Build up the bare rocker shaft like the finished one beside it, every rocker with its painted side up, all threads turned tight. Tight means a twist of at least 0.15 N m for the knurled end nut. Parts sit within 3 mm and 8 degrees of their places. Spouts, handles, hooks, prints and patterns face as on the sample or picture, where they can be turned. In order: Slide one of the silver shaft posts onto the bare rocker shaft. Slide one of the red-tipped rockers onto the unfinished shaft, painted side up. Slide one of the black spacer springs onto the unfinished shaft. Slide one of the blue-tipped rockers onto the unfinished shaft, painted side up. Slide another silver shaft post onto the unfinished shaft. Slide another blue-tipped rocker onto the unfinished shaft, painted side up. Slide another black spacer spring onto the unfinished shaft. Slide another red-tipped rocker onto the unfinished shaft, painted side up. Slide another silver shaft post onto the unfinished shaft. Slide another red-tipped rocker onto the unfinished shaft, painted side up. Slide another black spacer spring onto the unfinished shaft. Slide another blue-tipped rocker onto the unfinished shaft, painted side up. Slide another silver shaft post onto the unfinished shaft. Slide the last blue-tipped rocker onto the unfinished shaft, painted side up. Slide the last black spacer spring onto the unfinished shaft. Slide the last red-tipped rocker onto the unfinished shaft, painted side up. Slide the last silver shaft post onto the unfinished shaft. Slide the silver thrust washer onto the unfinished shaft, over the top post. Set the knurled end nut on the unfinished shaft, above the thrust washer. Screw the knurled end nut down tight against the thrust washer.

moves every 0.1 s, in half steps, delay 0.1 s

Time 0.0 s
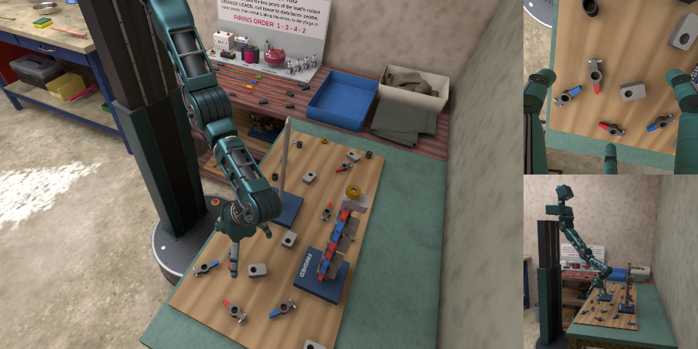C547 R488680352500600500578500438148t500416653i573542653m427542653e471600396

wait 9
Rt500501500i499499500m501499500
Rt500505500i493496501m507496501
Rt500516504i482489505m522488506
Rt500517504i481489504m522488505
Rt500516503i483490503m522488503
Rt500511501i488493500m522487501
Rt500509500i491495499m522488499
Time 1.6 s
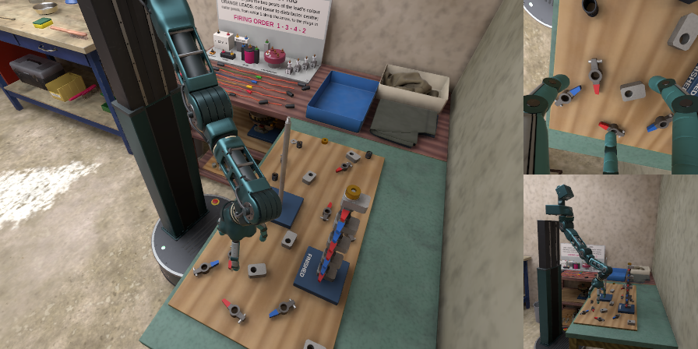C547 R488680352500600500578500438108t500434656i553531657m449529658e471600396

Rt500509499i493496498m521488497
Rt500509498i493496498m521488495
Rt500511497i493496497m520488493
Rt500510497i494496498m519489492
Ri496498498m519489490
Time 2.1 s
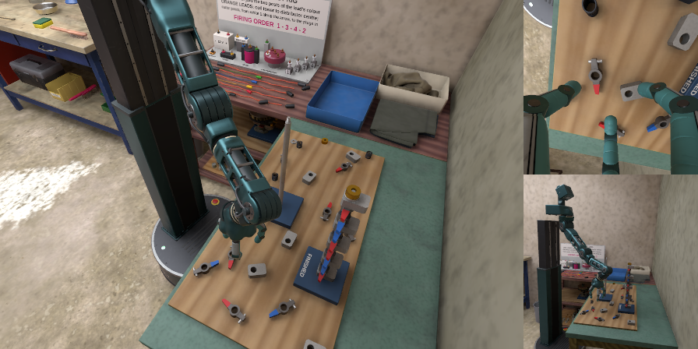C547 R488680352500600500578500438064t500449655i541524654m481511653e471600396

Rm518490488
R498500501500502500500m517490487
R494504501500508500500m515491486
R487508500500514500500m514492485
R482510500502520499500m512493485
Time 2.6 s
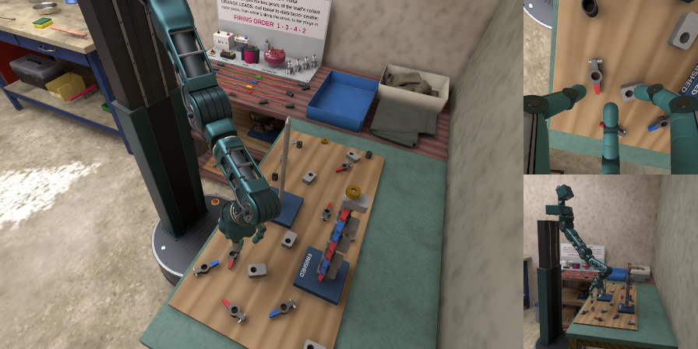C547 R487680352500600500577500436047t500455653i537521652m507496637e471601396

R480510501502522499500m508495487
R476512501502528499500m504497490
R469516500502534499500m502499492
R467518501502538499500m501500492
R465518502502538499500m501500492
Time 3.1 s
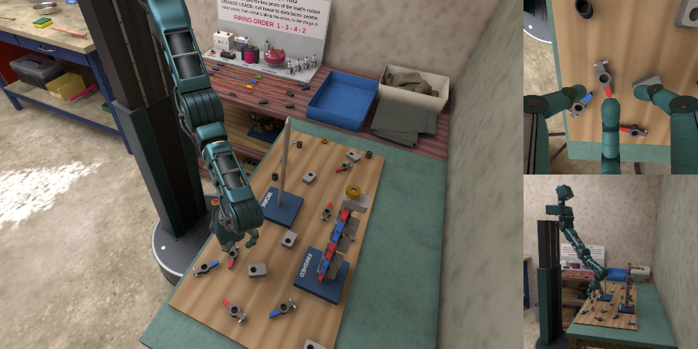C547 R481684353501600501559500420056t500456653i537521652m519489618e466600393

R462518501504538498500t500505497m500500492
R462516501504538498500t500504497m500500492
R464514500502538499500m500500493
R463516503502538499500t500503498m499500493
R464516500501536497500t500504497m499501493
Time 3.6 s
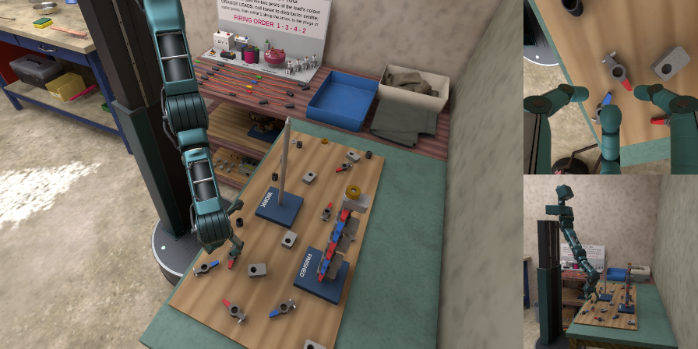C547 R471688353502600503527502404054t500460650i537521652m520489606e457602391

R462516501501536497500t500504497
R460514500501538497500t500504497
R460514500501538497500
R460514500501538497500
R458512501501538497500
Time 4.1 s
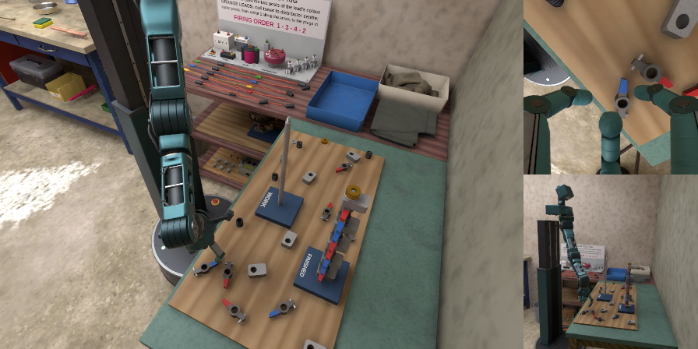C547 R461692353506600503492503400049t500466646i537521652m519489599e447607393

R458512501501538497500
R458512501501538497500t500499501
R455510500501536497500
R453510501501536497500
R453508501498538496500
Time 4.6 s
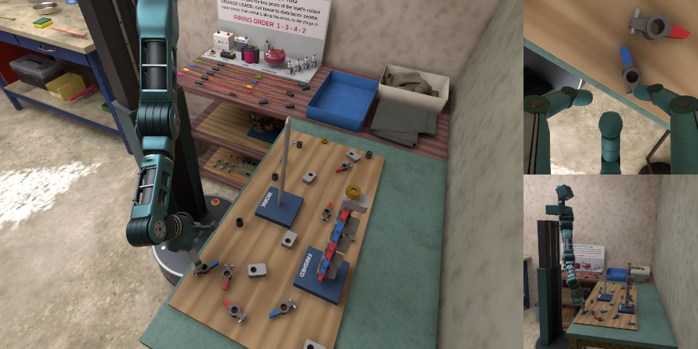C547 R449696354509600501458505409049t500465646i537521652m519489599e437612397

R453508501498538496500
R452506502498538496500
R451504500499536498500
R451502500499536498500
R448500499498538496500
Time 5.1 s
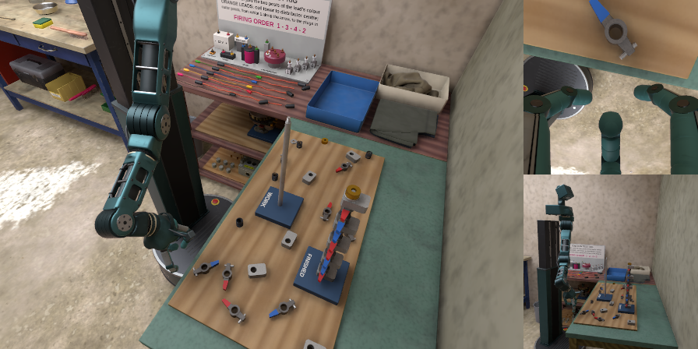C547 R437698354512599496429506430050t500465647i537521652m519489599e428617404

R446498500498538496500
R445496501498536496500
R442492500496536497500
R441488499496536497500
R441484499496536497500
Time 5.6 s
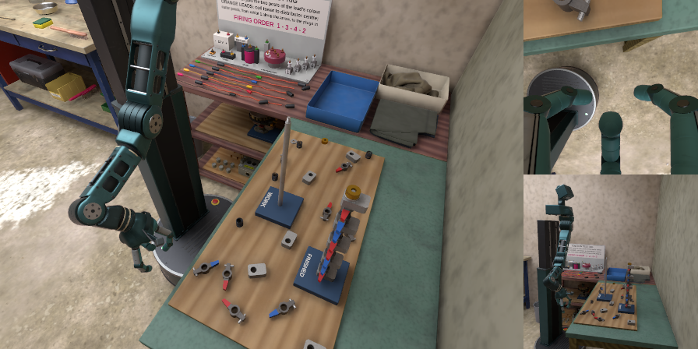C547 R422697354513599490409508458050t500465647i537521652m519489599e421620411

R439480499496538496500
R437476500496538496500
R435470499496536497500
R435464499495536498500
R436458499495538498500
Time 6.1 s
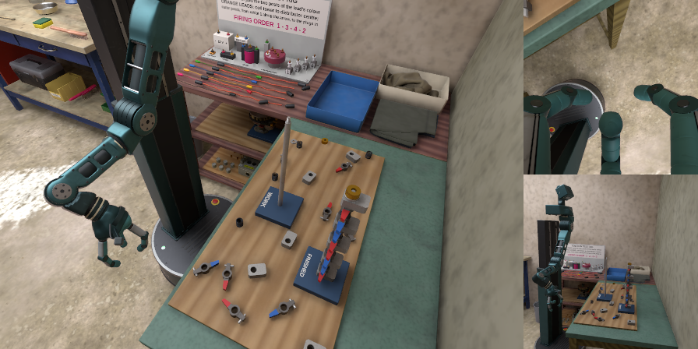C547 R405690354512598483401510491050t500465647i537521652m519489599e414622417

R438454498495538498500
R438448498495536498500
R442444500492536497500
R445440501493536499500
R449438501493538499500
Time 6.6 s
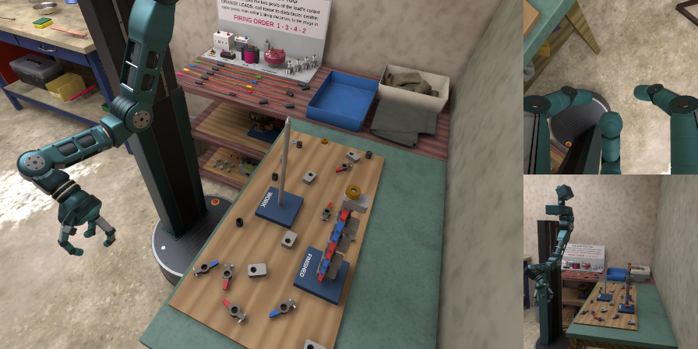C547 R388677353506596474404513525050t500465647i537521652m519489599e410623423

R454438498493538499500
R457438499494536501500
R460438500492536502500
R464438500492538502500
R467438501494538501500
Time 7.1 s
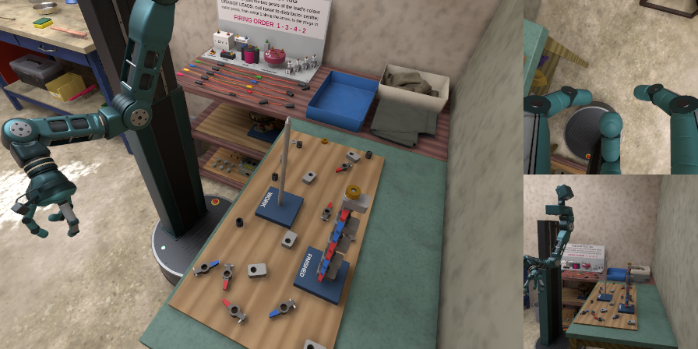C547 R375660353496594467418516556050t500465647i537521652m519489599e409624427

R470438502495536503500
R471438504495536503500
R472438503493538504500
R474440502493538504500
R477440503496536504500
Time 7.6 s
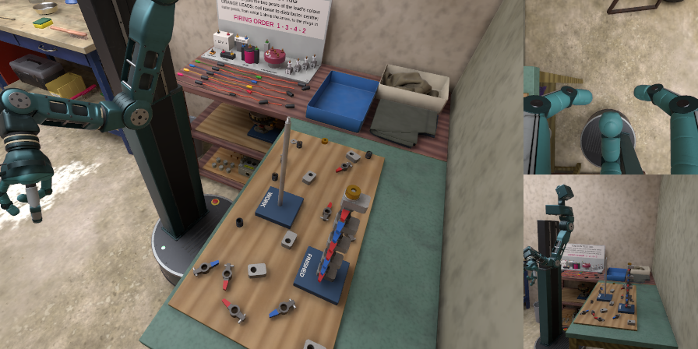C547 R366643354482592465442519580050t500465647i537521652m519489599e409625428

R477440503496536504500
R479440504496538504500
R480440505496538504500
R480440505496538504500
R482440505496538506500
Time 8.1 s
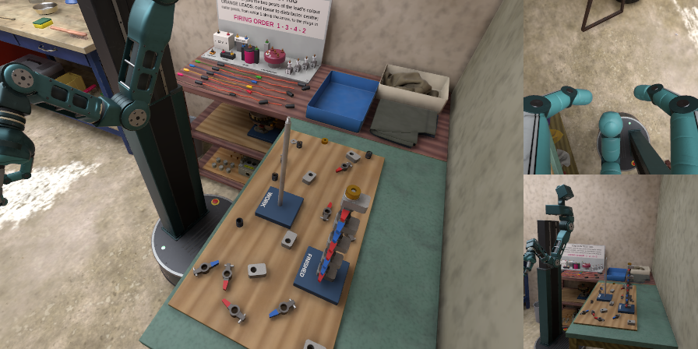C547 R359627355467590470472521594050t500465647i537521652m519489599e408623425

R483440506496536506500
R484444508496534506500
R489466505497522504500
hold
hold
